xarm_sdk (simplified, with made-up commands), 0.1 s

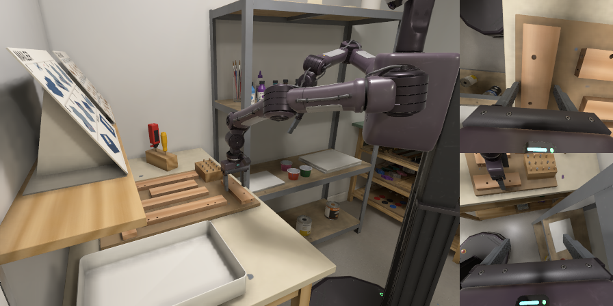R 462 -168 264, 40 8 -91, 68 -69 23, 110. L 589 93 41, -1 0 -100, 60 80 -1, 72. Base. Camera 160 989 574, 42 -83 -36, -89 -45 -1
right.set_servo_cartesian([461.9, -167.5, 263.5, 165.7, -19.5, 49.3])
right.set_gripper_position(850)
left.set_servo_cartesian([588.6, 92.5, 41.3, -179.6, -0.3, 143.0])
left.set_gripper_position(556)
base.move(0.0, 0.0, 0.0)

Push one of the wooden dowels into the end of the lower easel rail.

right.set_servo_cartesian([461.8, -167.3, 263.6, 165.7, -19.5, 49.3])
left.set_servo_cartesian([589.3, 92.3, 32.5, -179.7, -0.2, 142.9])
base.move(-0.1, 0.1, 0.0)
